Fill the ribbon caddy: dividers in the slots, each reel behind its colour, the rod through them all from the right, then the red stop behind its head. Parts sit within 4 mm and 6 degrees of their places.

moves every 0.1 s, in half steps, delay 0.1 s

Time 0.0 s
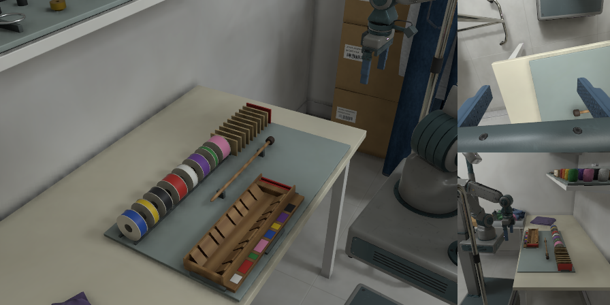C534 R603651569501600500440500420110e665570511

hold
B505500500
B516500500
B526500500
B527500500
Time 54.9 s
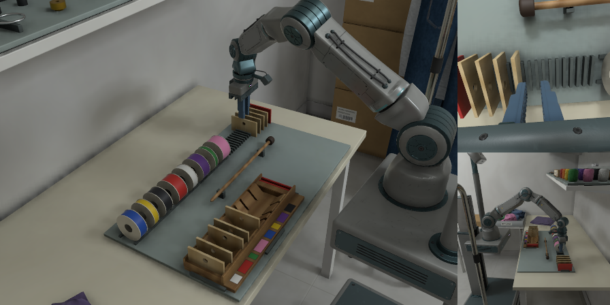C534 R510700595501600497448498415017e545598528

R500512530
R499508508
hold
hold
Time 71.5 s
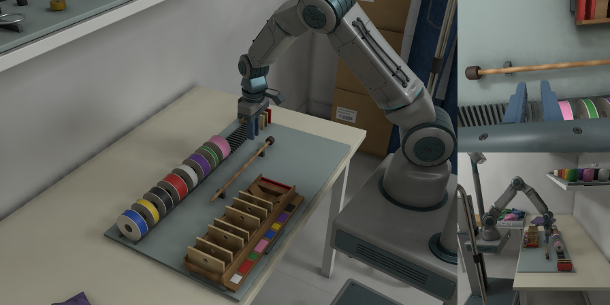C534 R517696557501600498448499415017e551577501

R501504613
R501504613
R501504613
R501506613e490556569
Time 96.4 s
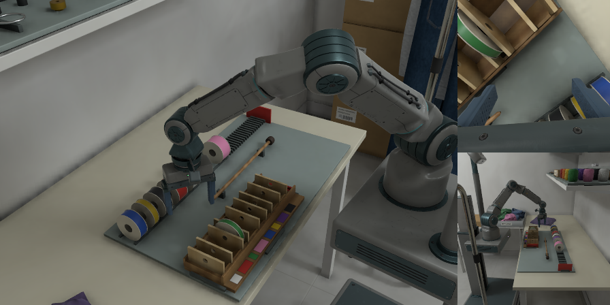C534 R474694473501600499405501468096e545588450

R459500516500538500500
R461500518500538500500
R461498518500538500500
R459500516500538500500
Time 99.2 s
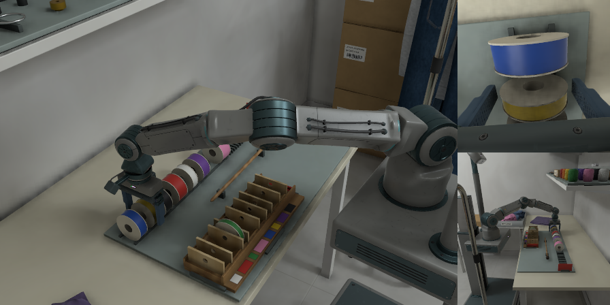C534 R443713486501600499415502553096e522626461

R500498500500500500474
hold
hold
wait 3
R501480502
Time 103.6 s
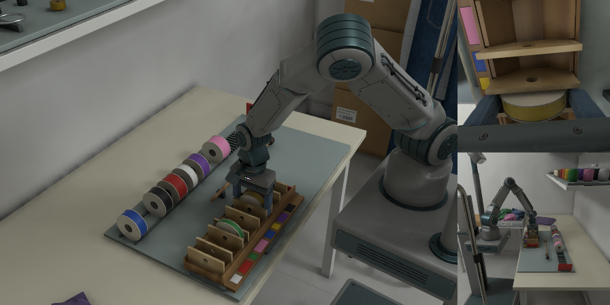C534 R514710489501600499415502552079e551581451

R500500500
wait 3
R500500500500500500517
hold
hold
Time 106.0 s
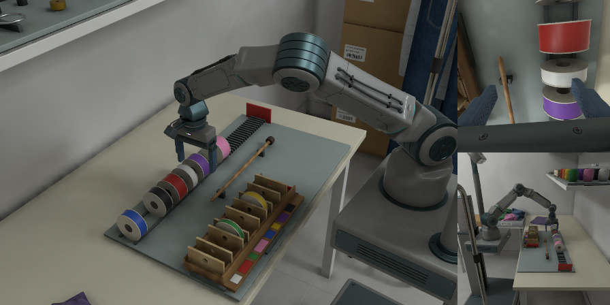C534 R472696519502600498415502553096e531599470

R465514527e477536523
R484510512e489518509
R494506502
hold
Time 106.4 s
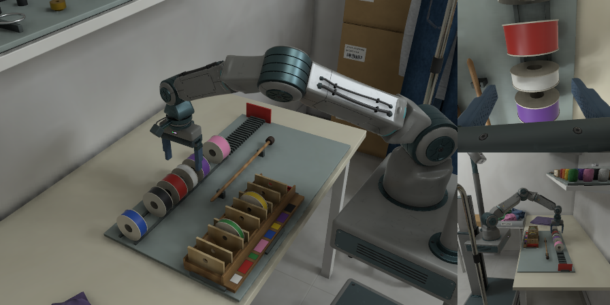C534 R466698524501600498415502553096e528604473

hold
hold
R501518502
R501538502
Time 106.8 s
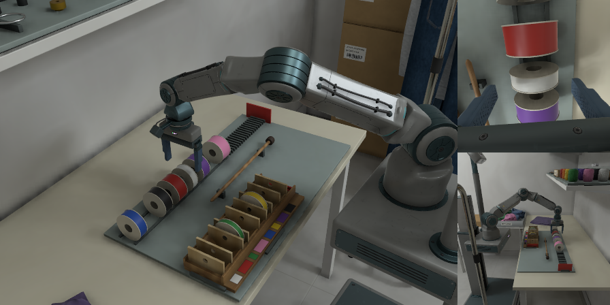C534 R466699524501600498415502553096e528604473

R501552502
R500552500
R499546498
R500538500
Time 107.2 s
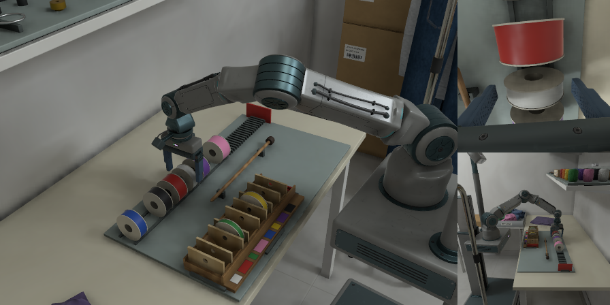C534 R466710524501600498415502553096e525610475

R500522500
hold
hold
R501500502501500502474
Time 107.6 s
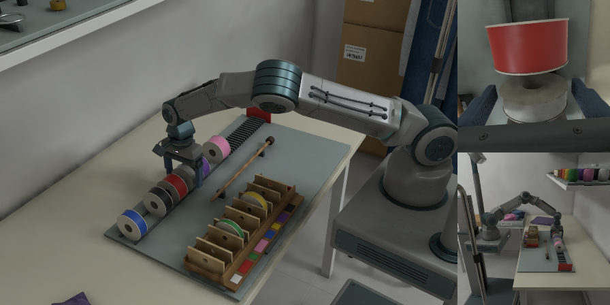C534 R466713524501600498415502553096e524611475

hold
hold
hold
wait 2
R500478500
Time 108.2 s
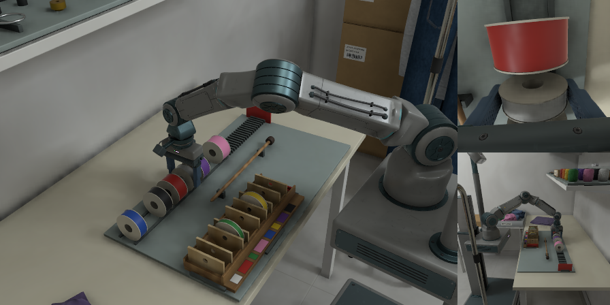C534 R466713524500600499415501553079e525611475

R502454499
R503428498e517466489
R505416491
R518414471
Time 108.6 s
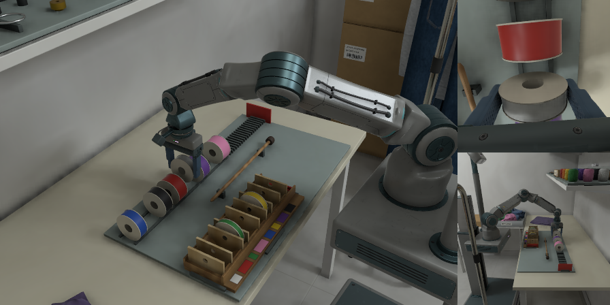C534 R466700523500600499415501553079e528604473

R533424452499500498500
R542452427
R545480410
R540494398e544466429
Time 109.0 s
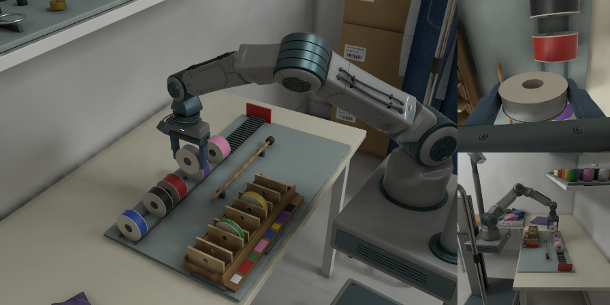C534 R474689509501600498415501552079e538592462

R534496396
R525500395
R520502394
R518500393
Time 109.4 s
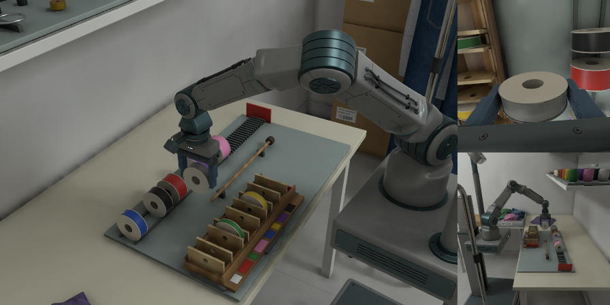C534 R480689486501600499415501552079e546587449

R520500391
R518500393
R520504394e539502445
R519508397
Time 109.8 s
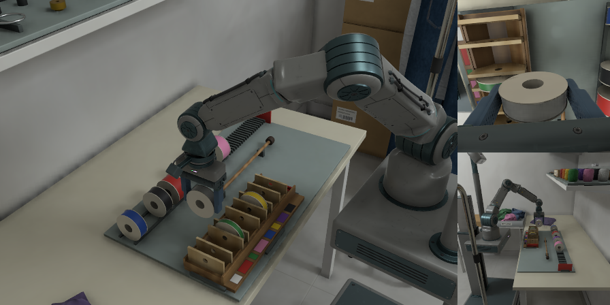C534 R484689464501600499415501552079e555586437

R520514404
R517516424
R513516445
R508512471
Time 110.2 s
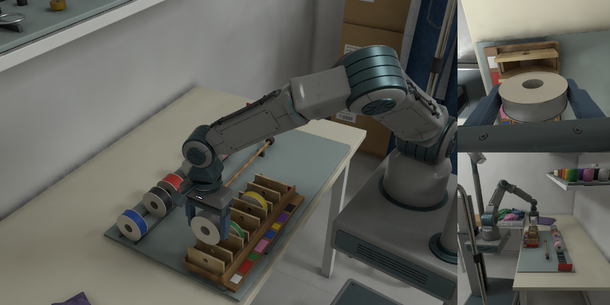C534 R488693447501600499415502552079e560587429

R501508492
R500504500
hold
hold
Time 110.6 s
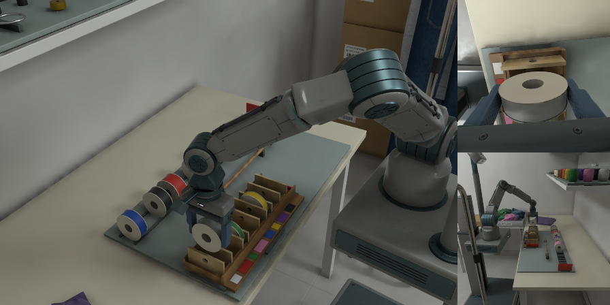C534 R488694446501600499415502552079e560588429

hold
R500508500
R500518500
R500524500
R500524503
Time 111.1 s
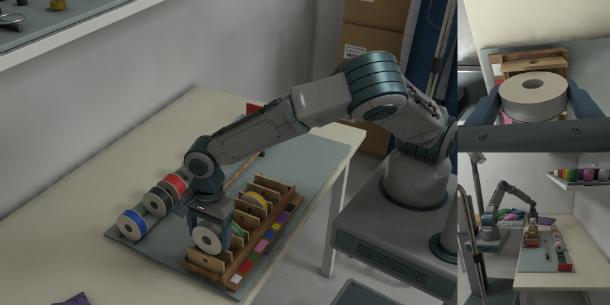C534 R488697446502600499415502552079e559589429

R500532503
R500540500
R500546500
R500544500501500502500
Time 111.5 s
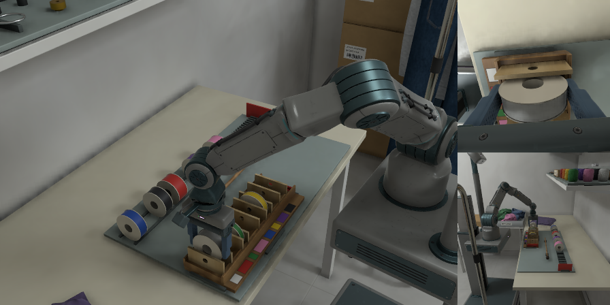C534 R488705446502600499415502552079e556593428

R501536502
R500522500
R498510501
hold
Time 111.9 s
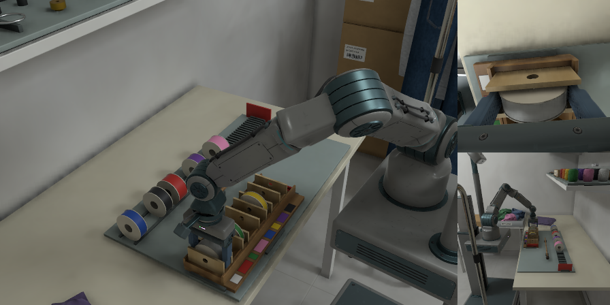C534 R488710446501600500415501553079e554596427

hold
R500502500500500500517
hold
hold
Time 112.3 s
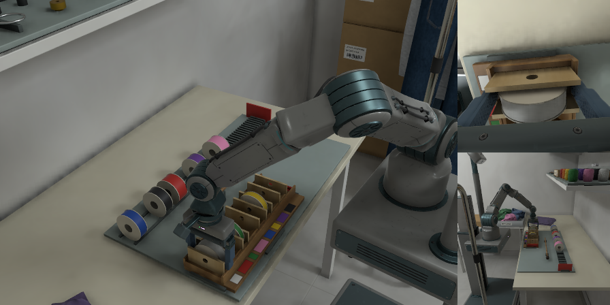C534 R488711446501600500415501553096e553596427

hold
R502496499
R502480499e509494495
R500460500
R492440506
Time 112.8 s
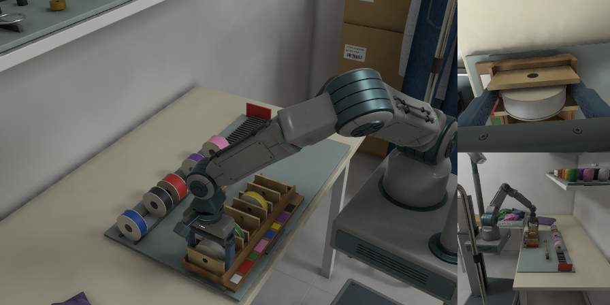C534 R488707446501600500415501553096e555594427

R483428513
R457438526
R431458538
R415482550
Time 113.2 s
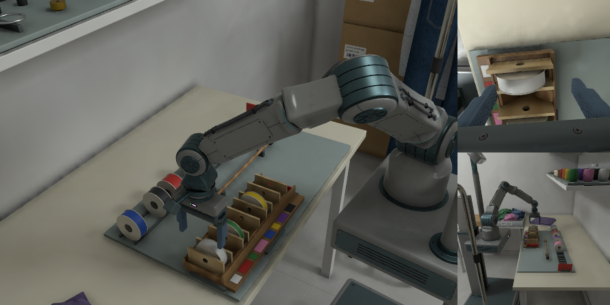C534 R479694451501600500415501553096e553592432

R412496553e434546536
R412502550e434554538
R412502550e434556546
R411504551e436560554
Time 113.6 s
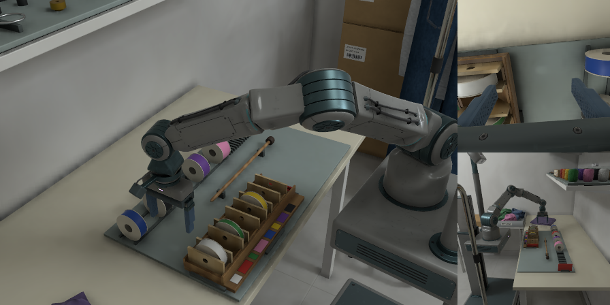C534 R460694461502600500415502553096e539603440

R412506550e436564562
R417510546e440568566
R423514541e445572570
R436516534e456570564
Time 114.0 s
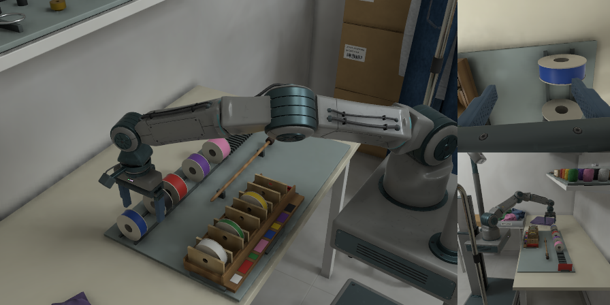C534 R443696472502600499415502553096e526618454

R454516525
R477512513
R492508503
R499504498
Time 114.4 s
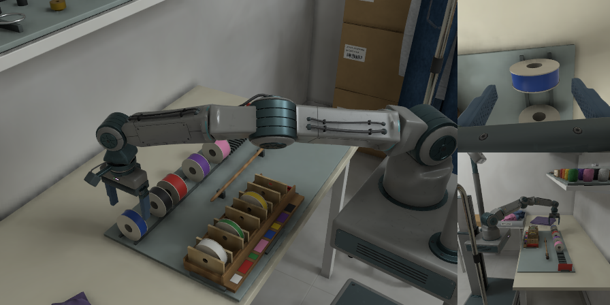C534 R436699475501600499415501553096e522626462

hold
hold
hold
R498518501
R497536502
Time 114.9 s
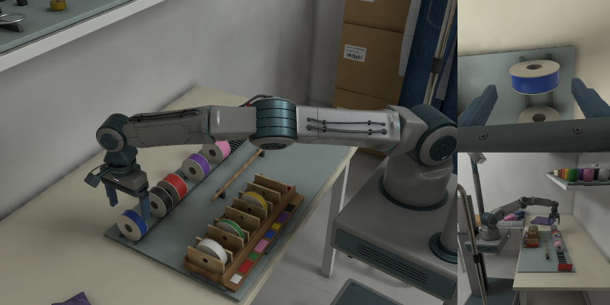C534 R436699475501600499415501553096e522626462

R498550501499498498500
R500550500
R500546500
R500538500
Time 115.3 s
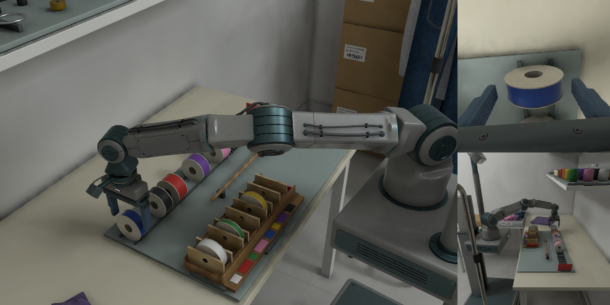C534 R436709475502600499415502552096e520632463

R500522500
hold
hold
R501500502500500500474
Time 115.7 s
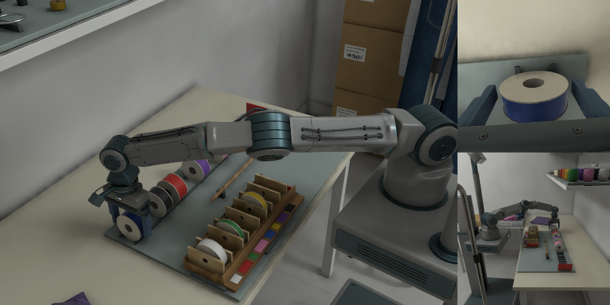C534 R436713475502600499415502552096e520634463

hold
hold
hold
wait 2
R503478500
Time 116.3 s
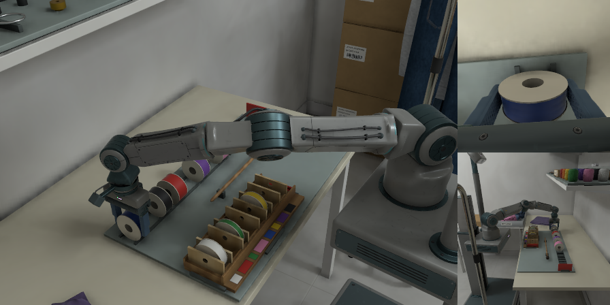C534 R436713475502600499415502552079e520634463

R511456501
R539446505
R572454508
R597460508e556394435
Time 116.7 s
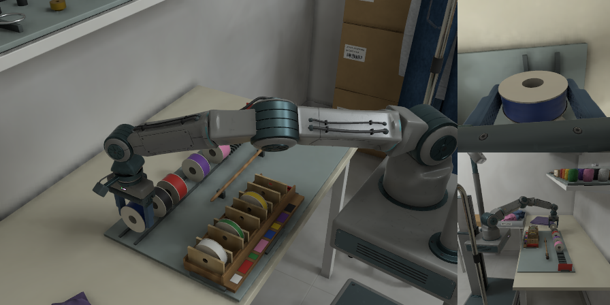C534 R441706476501600498415502552079e522625459

R609466510
R613472512
R613472512
R613472512
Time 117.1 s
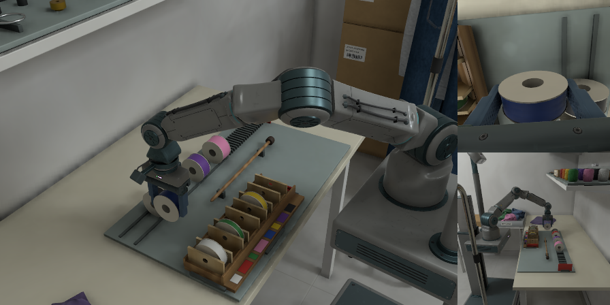C534 R467698478501600498415502552079e538599447

R611472510
R611472510500502500500
R610474511e571434494
R609484510e566442497
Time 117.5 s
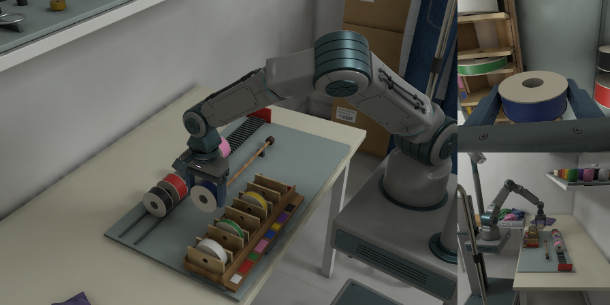C534 R491692480500600498415501552079e553582445

R601496510e556450505
R583506509e540464507
R562512508
R532512503
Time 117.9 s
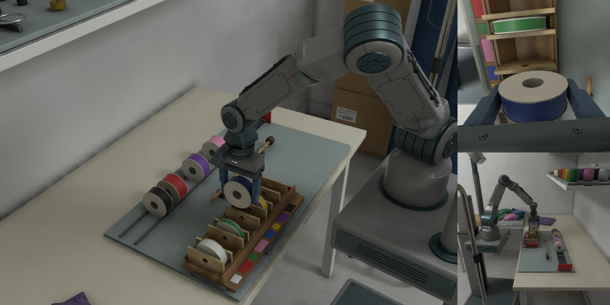C534 R507692481500600499415501552079e561575446

R510508500
hold
R500500500
hold
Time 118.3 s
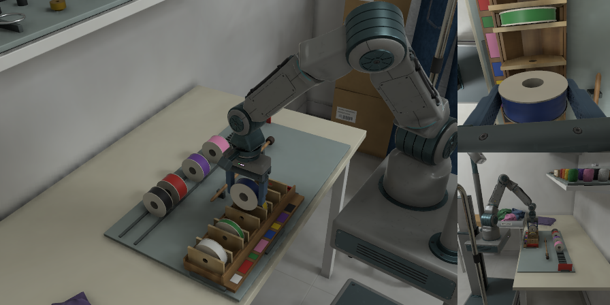C534 R510694482501600499415501552079e563574446

hold
R498508501
R498518501
R498522501
R500524500500498500500
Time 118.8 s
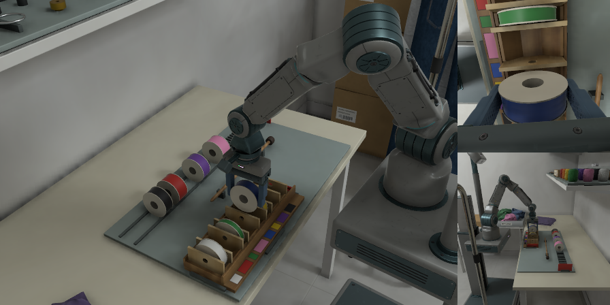C534 R510697482501600499415501552079e560576446

R502532499
R500542500
R500546500
R498544501
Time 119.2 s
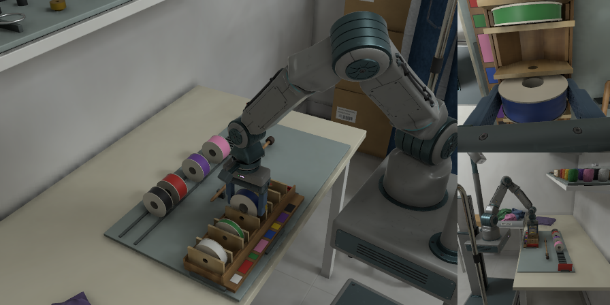C534 R510705481501600499415501552079e555580447

R500534500
R500522500
R501510502
hold
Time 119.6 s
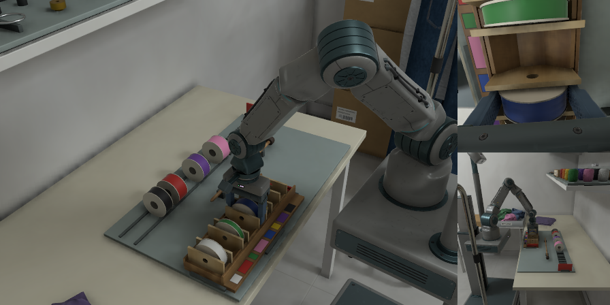C534 R510710481501600499414501552079e552582447

hold
R500500500
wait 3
R500500500500500500517
hold
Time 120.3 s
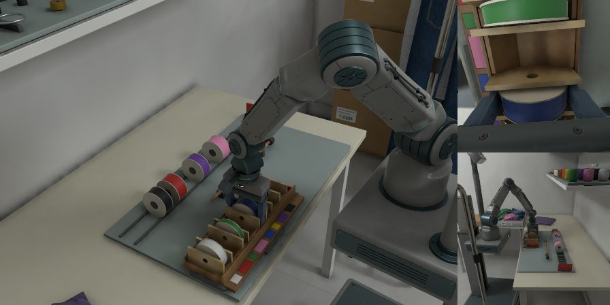C534 R510710481501600499414501552079e552582447

hold
hold
R500492500
R501474502
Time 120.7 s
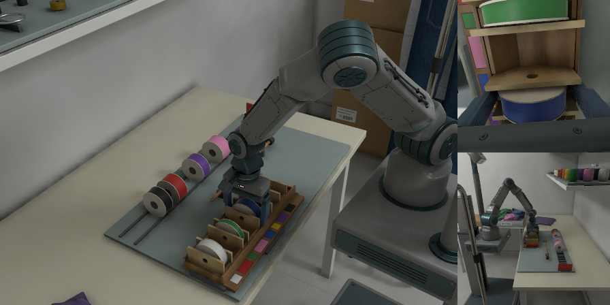C534 R510710482501600499414501552096e552582447

R498450504
R490428510
R475422524
R455440550
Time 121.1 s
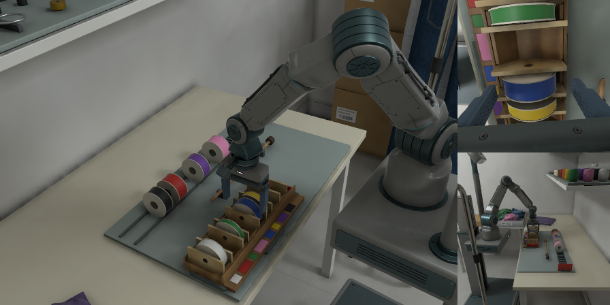C534 R507696484501600499414501552096e559576448

R438464570
R432486585e444532535
R437498592e436540542
R442506595
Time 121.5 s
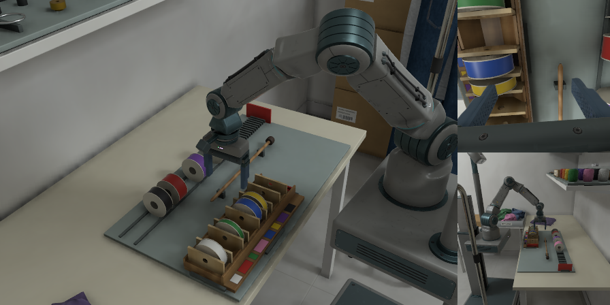C534 R494692501501600499415502552096e549581456

R444508598
R447510599
R448512596
R448516590
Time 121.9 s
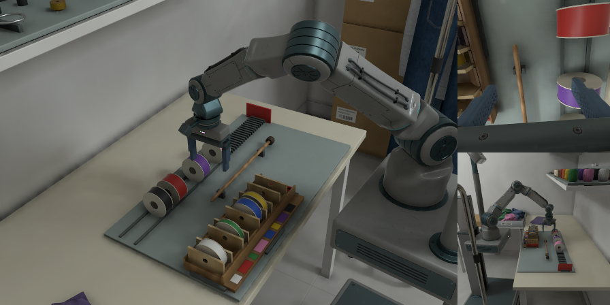C534 R484694519501600498415502552096e539588466

R452518582
R460520563e467548546
R473518544
R487512520
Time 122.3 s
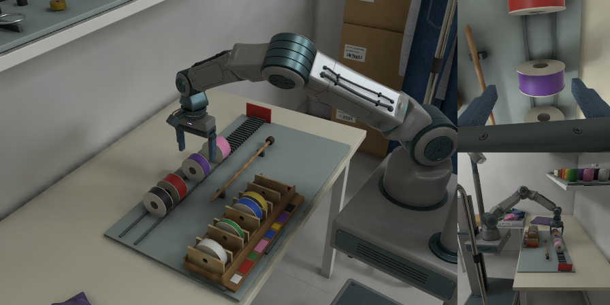C534 R474698535501600498415502552096e529601480

R496506505
hold
hold
hold
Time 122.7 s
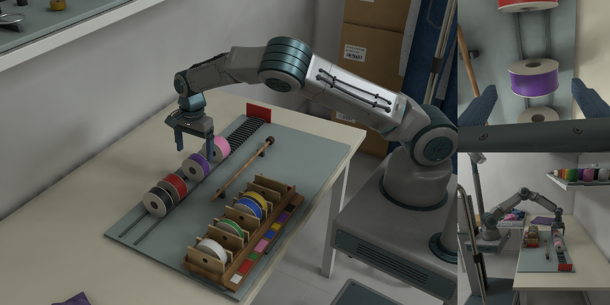C534 R473699536501600498415502552096e529602480

R501518502
R501538502500502500500
R500550500
R500552500
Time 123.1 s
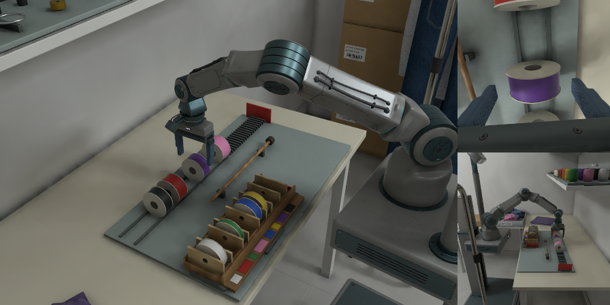C534 R473706536501600498415502553096e527605481

R501546502
R501538502
R500522500
hold
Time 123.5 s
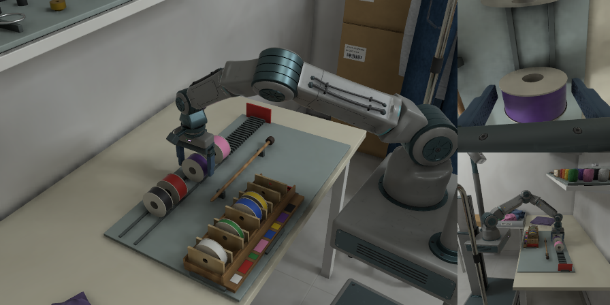C534 R473713536501600498415502553096e525608482

hold
R500498500500500500474
hold
hold
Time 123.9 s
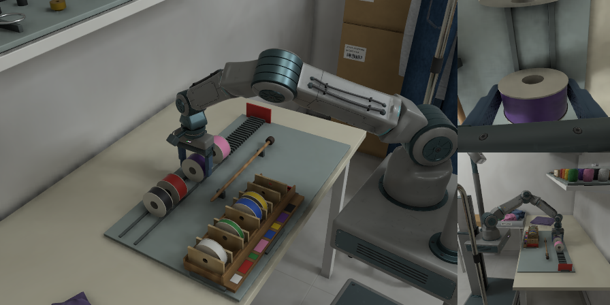C534 R473713536501600498415501553079e525609482

hold
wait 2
R502478499
R508458494
R529448475e524452466
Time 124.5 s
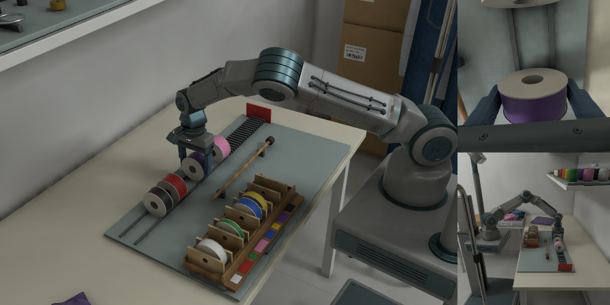C534 R473711536501600498415501553079e526608482

R553450457e535438450
R571456441
R580462433
R583466431
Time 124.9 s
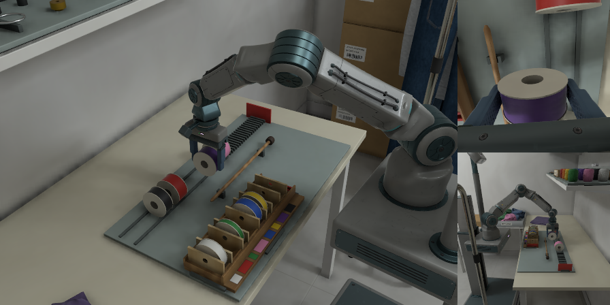C534 R485701526500600498415501553079e533595473

R583466431
R583466431
R582468432e574442456
R579478432e572450460
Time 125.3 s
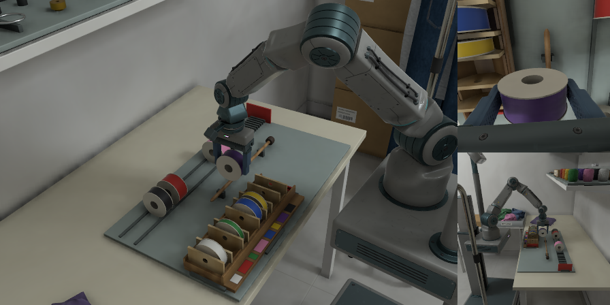C534 R505693509500600499415501553079e551577461

R576492434e567458469
R563504447e550470479
R546510462e530484487
R524512479
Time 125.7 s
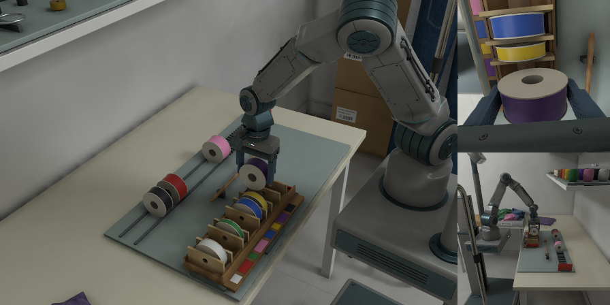C534 R517692499500600499415501552079e561571457

R508508494
R500504500
hold
hold
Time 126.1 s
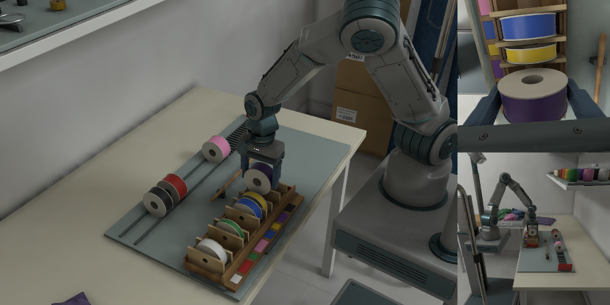C534 R519694497501600499415501553079e562570456

hold
R500508500
R500516500
R500522500
R501524502
